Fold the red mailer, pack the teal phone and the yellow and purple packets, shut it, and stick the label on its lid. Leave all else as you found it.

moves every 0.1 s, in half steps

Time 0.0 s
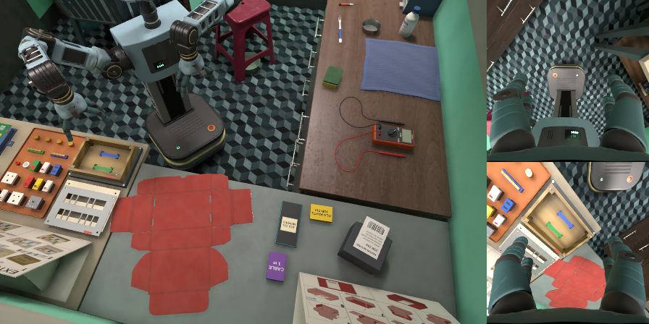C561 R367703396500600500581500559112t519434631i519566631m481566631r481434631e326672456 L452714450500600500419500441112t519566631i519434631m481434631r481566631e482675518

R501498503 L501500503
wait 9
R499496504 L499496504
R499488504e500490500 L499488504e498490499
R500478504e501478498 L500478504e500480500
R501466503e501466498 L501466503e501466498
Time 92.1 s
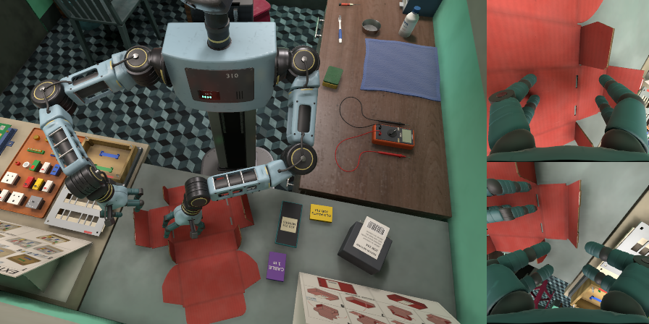C561 R407727332517599503404517478041t519471613i519529613m481528613r481472613e359671396 L444748321463591479411459479086t519551631i519449631m481447632r481552631e537695357

R557502541488502510500 L503468503495498502500m500510499
R579502557482502514500 L526464512489496485500t500495500i500505500m500508499r500496500
R591500566481502516500 L553476524483494466500t500498500i500503500m500502499r500497500
R594502568479502516500 L569498532480492452500t500498500i500503500m500501500r500497500
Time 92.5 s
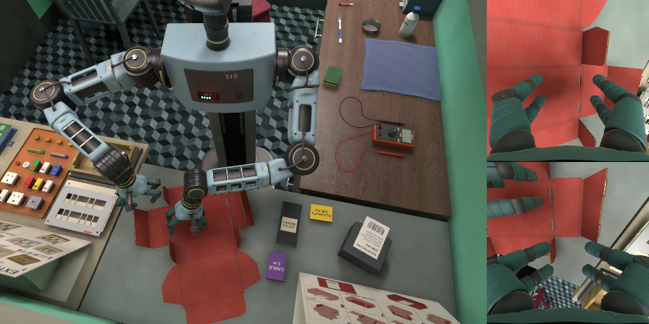C561 R419728341508599493403506478041t519471613i519529613m481528613r481472613e358671397 L449744323473592472408467480071t519543631i519456631m481456631r481544631e538693356

R586504562482502514500e514508469 L575510533478492445500t500493500i500511500m500508500r500490500
R560504544e510502474 L575516533479492443500t500500499i500501500m500501500r500499500
R531502525494500504500e506500485 L573518532479490443500t500502500i500498500
L563524526482492452500
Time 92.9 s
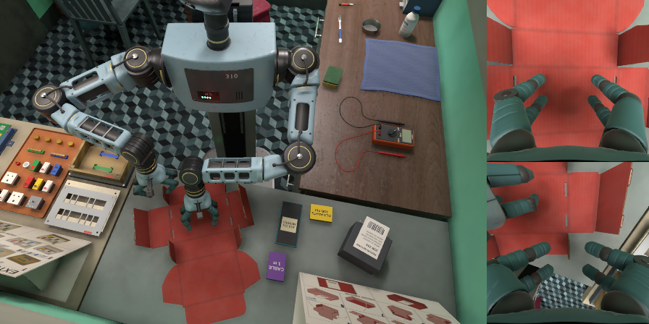C561 R428728347503599486402500478041t519471613i519529613m481528613r481472613e360672393 L460746327501592461403492478066t519542631i519460631m481459631r481541632e536690355

L548532520486494463500
L529542513
L514544508
L507532505
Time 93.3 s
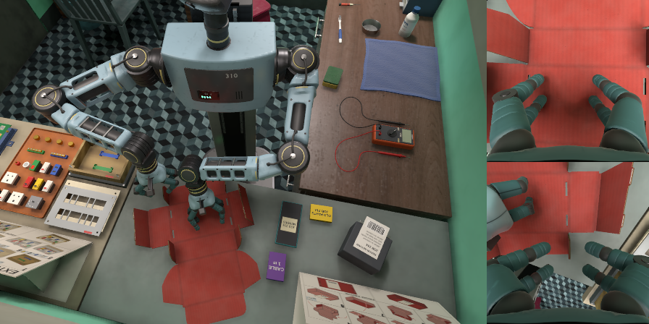C561 R428728348503599486402500478041t519471613i519529613m481528613r481472613e360672393 L466752329515588455403504475069t519543631i519458631m481458631r481542631e533690355

Lr500501500
R501500498 L505524504502500494500
L503522503
Lr500500502
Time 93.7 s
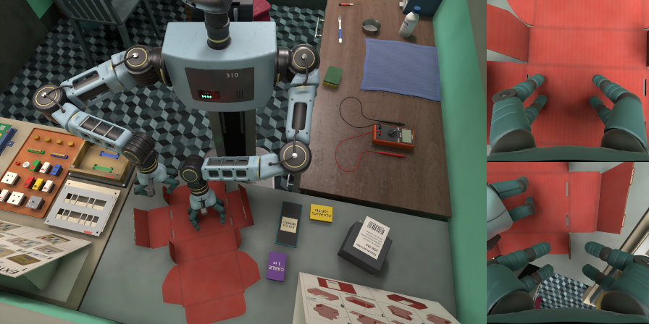C561 R429728348503599486402500478041t519471613i519529613m481528613r481472613e360672393 L467752329514588455403502474069t519543631i519458631m481458631r481543629e534691355

hold
Rt500499502i500501502m500502502r500498502 L503520503r500501503
Rt500490510i500510510m500510510r500490510
Rt500477517i500523517m500524517r500477517
Rt500470514i500531515m500531515r500469515 Lr500501503
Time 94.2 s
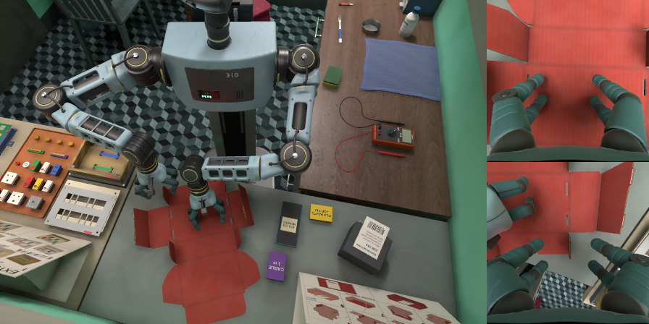C561 R429728348503599486402500478074t519454627i519544626m481544626r481456626e360672393 L466752329513588455403502474069t519543631i519458631m481458631r481542630e534691355

Rt500477508i500526509m500526509r500474509 Lr500501503
Rt500488502i500517502m500516502r500483502
Rt500494500m500507500 Lr500502503
Rm500503500r500497500
hold
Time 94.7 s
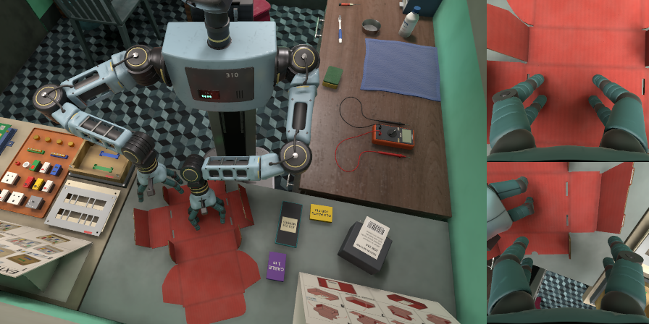C561 R429728348503599486402500478112t519434631i519566631m481566631r481434631e360672393 L466752330513588455403502475069t519543631i519458631m481458631r481542631e534691355

Rt500510501i500497500m500495501r500504501
Rt500520503i500487503m500485504r500514504
Rt500520503i500487504m500481505r500519505 Lr500503502
Rt500519500i500487503m500481504r500519504
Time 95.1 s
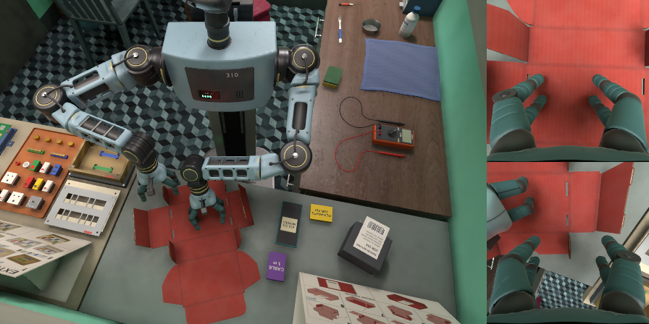C561 R429728348503599486402500478085t519454634i519556634m481551635r481448635e360672393 L466752330513588455403501475069t519543631i519458631m481458631r481542632e534691355

Rt500514497i500490501m500481502r500519502
Rt500510497m500485501r500515501
Ri500494500m500488500r500512500
Ri500494500m500491499r500509499 Lr500504501
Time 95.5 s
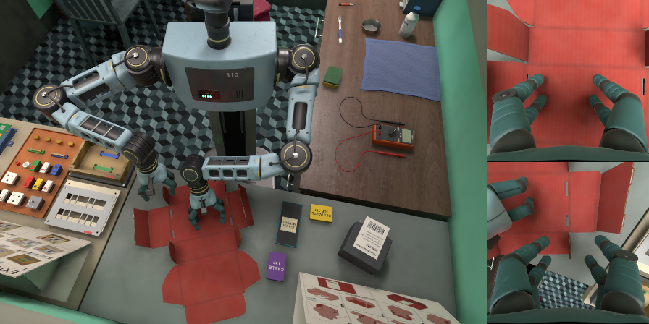C561 R429728348503599486402500478064t519467631i519547634m481534636r481465636e360672393 L466752330513588455403501475069t519543631i519458631m481458631r481542632e534691355

Ri500494499m500493498r500507498
Ri500494499m500494498r500506498
Ri500495499m500495498r500506498
Ri500494499m500494498r500506498
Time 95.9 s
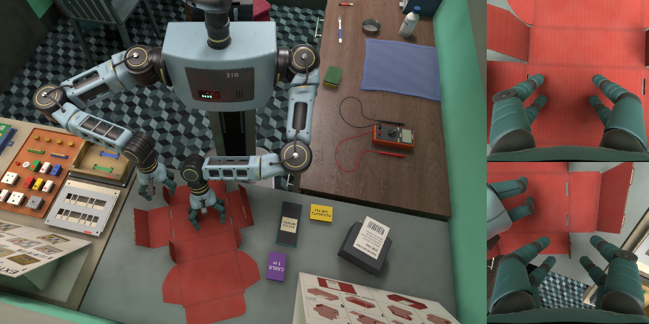C561 R429728348503599486402500478057t519467631i519540634m481527634r481472634e360672393 L467752330513588455403502475069t519543631i519458631m481458631r481542631e534691355

Ri500494498m500495497r500506497 Lr500504501
Ri500495498m500495497r500505497
R500504500i500496498m500497498r500503498
R498522499
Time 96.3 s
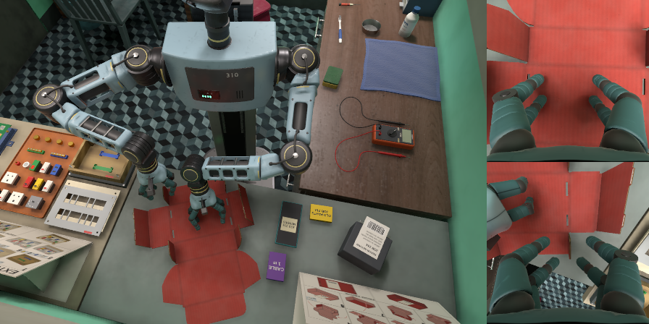C561 R429729348503599486402500478050t519467631i519534631m481521631r481479631e360672393 L467752330513588455403502475069t519543631i519458631m481458631r481543631e534691355

R496544499
R496558499
R494564498
R496564499
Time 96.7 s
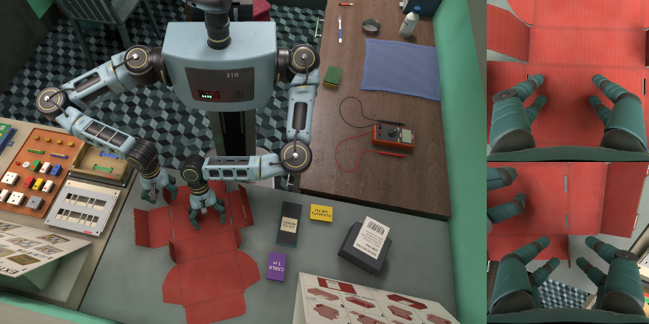C561 R428738347503599486402500478050t519467631i519533631m481521631r481479631e361675393 L467752330513588455403502475069t519543631i519458631m481458631r481543631e534691355

R496560499
R496544499
hold
Lr500505501
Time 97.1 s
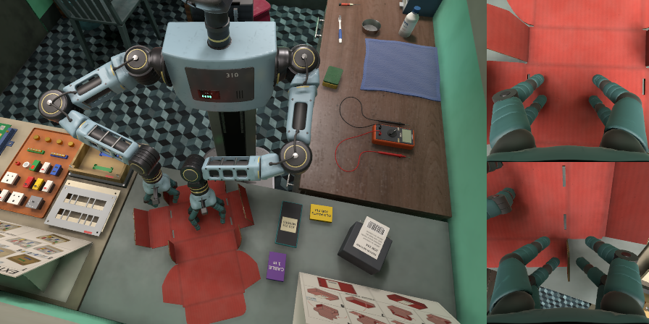C561 R428745347503599486402500478050t519467631i519533631m481521631r481479631e361678393 L467752330513588455403502475069t519543631i519458631m481458631r481543631e534691355

hold
R500500500
hold
Rm500490499r500510499
hold
Rm500490499r500511499 Lr500504502
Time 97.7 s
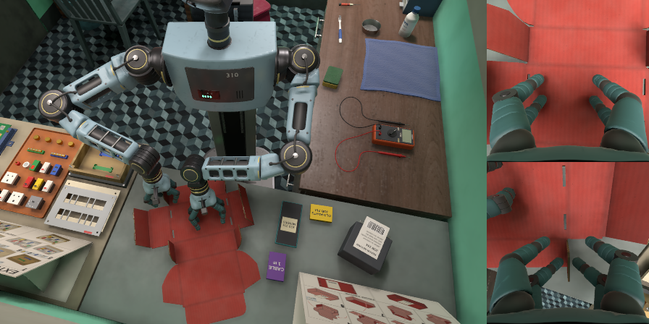C561 R428745347503599486402500478050t519467631i519533631m481513630r481487630e361678393 L467752330513588455403502475069t519543631i519458631m481458631r481543631e534691355

Rm500490499r500510499
hold
Rr500505499 Lr500505502
Rm500493498r500507498
Rm500490496r500509496
Rm500487495r500512495
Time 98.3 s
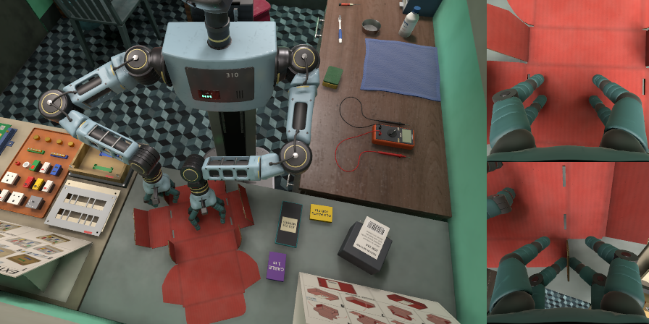C561 R428745347503599486402500478050t519467631i519533631m481507630r481492630e361678393 L467752330513588455403502475069t519543631i519458631m481458631r481543631e534691355

Rm500485493r500514493
Rm500484492r500515492
Rr500516492
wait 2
R499496497
R500492494
R502490490
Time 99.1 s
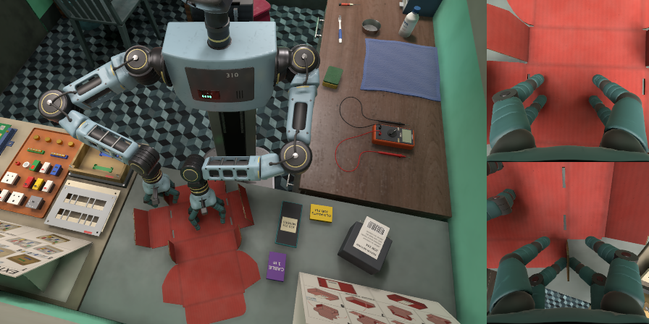C561 R428744347503599486402500478050t519467631i519533631m481507630r481493630e361677393 L467752330513588455403502475069t519543631i519458631m481458631r481542631e534691355

R502490488
R503488486
R504488484
R505488481
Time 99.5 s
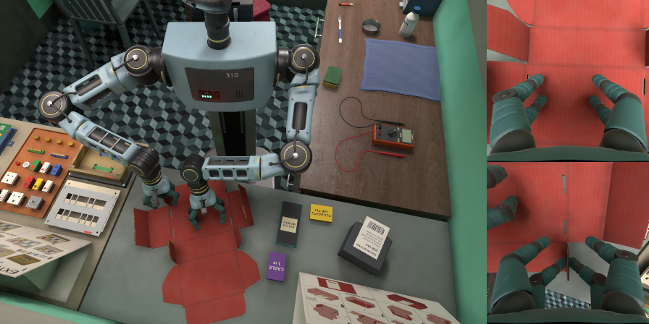C561 R428743345503599486402500478050t519467631i519533631m481507630r481493630e362677392 L467752330513588455403502475069t519543631i519458631m481458631r481542631e534691355

R507488477
R507490471 Lr500506502
R508494467 Lr500506501
R508502460
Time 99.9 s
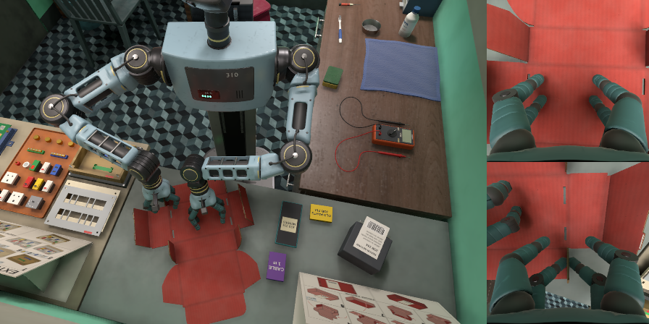C561 R429742340503599486402500478050t519467631i519533631m481507630r481493630e363678389 L467752330513588455403502475069t519543631i519458631m481458631r481543631e534691355

R509508459
R510512457 Lr500506501
R510518457
R509524459
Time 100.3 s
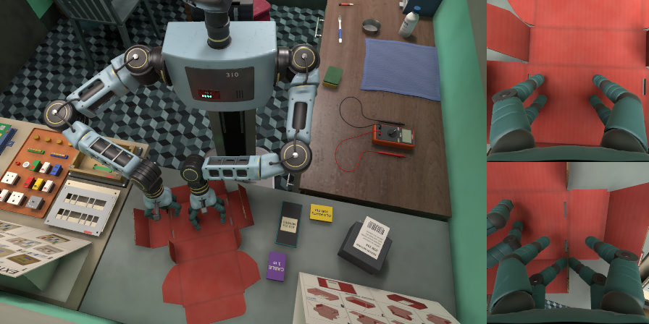C561 R431744334503599487402500478050t519467631i519533631m481507630r481493630e366679384 L467752330514588455403502474069t519543631i519458631m481458631r481543631e534691355

R508530460
R507534464
R505534470
R503526480
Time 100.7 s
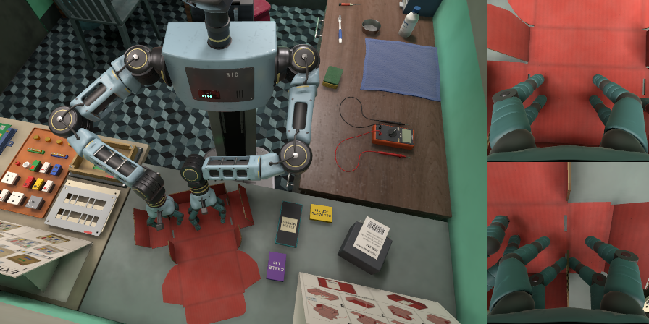C561 R432749329503599487402500478050t519467631i519533631m481507630r481493630e370682381 L467752330513588455403502475069t519543631i519458631m481458631r481543631e534691355

R500516487
hold
hold
hold
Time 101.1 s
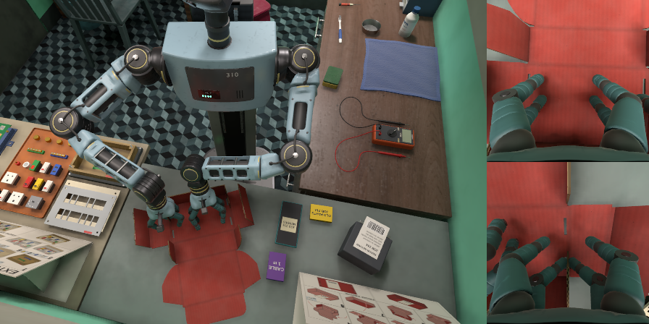C561 R432750328503599486402500478050t519467631i519533631m481507630r481493630e370682380 L467752330513588455403502474069t519543631i519458631m481458631r481543631e534691355

Rt500509500i500493500m500509500r500491500
Rt500512500i500488500m500507499r500493499 Lr500505501
Rm500507499r500493499
Rm500509500r500491500
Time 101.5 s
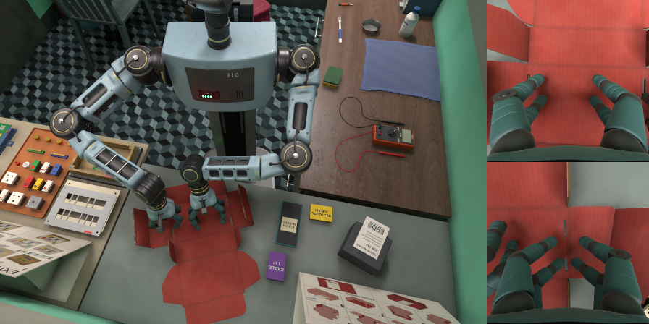C561 R432750327503599486402500478028t519478631i519523631m481514629r481486629e370683380 L467752330513589455403502475069t519543631i519458631m481458631r481543631e534691355

Rm500509501r500491501
Rr500494501
Rm500503501r500497501
Rr500499501
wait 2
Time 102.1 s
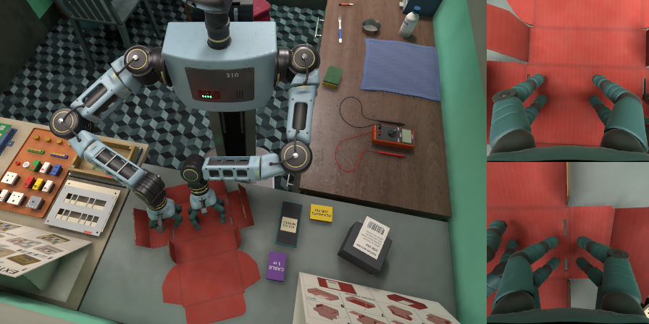C561 R432750328503599486402500478026t519479631i519521631m481521631r481479631e370683380 L467752330513589455403502475069t519543631i519458631m481458631r481543631e534691355

R504496472 L501524503
R510490444
R516486425e538494455
R518484419
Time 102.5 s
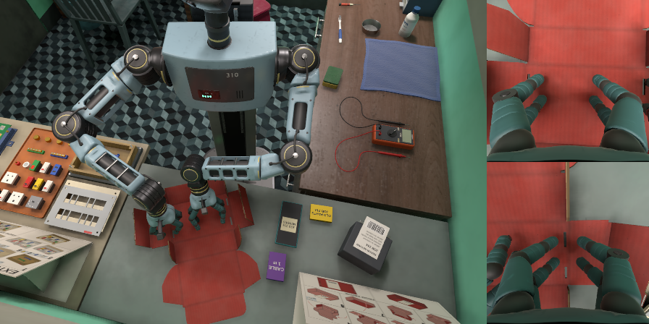C561 R434749321503599487402500478026t519479631i519521631m481521631r481479631e374683376 L467752330513588455403502475069t519543631i519458631m481458631r481543631e534691355

R516484416
R515484420
R510490444 Lr500505502
R505494470
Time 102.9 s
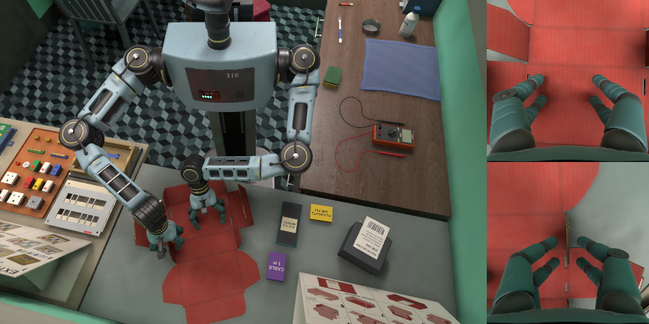C561 R436746308503599487402500478026t519479631i519521631m481521631r481479631e382682369 L467752330513588455403501475069t519543631i519458631m481458631r481543631e534691355

hold
hold
Lr500506502
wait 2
R498502499
R496502499
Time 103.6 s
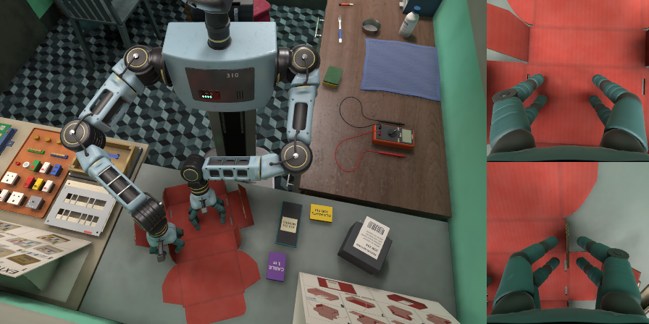C561 R437746306503599486402500478026t519479631i519521631m481521631r481479631e382682368 L467752330513588455403501475069t519543631i519458631m481458631r481543631e534691355

L502526501
hold
R498502499
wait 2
Rt500516499i500490500
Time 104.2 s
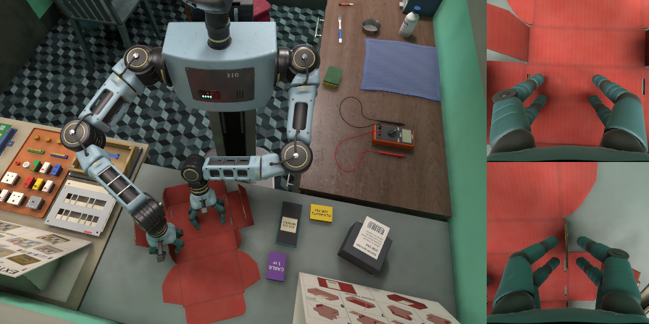C561 R436746306503599486402500478026t519479631i519521631m481521631r481479631e382682368 L467752330513589455403501475069t519543631i519458631m481458631r481543631e535691355

hold
Ri500489499 Lr500507501
Ri500490498
hold
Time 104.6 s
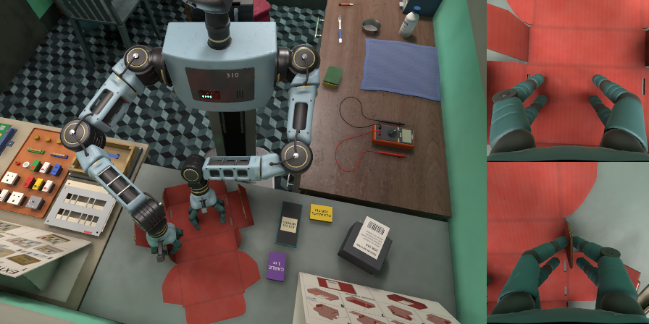C561 R436746306503599486402500478000t519494630i519510631m481521631r481479631e382682368 L467752330513589455403501475069t519543631i519458631m481458631r481543631e535691355

Rt500502499i500489496
Rt500503498i500487495
Rt500505498i500486495
Rt500507497i500486494
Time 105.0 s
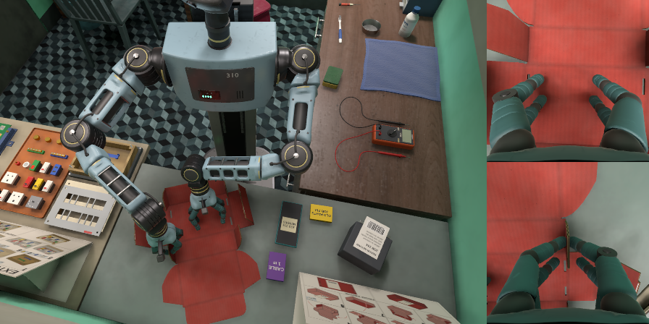C561 R436746306503599486402500478000t519492631i519507630m481521631r481479631e382682368 L467752330513589455403501475069t519543631i519458631m481458631r481543631e535691355

Rt500510496i500485492
Rt500512495i500485492
hold
hold
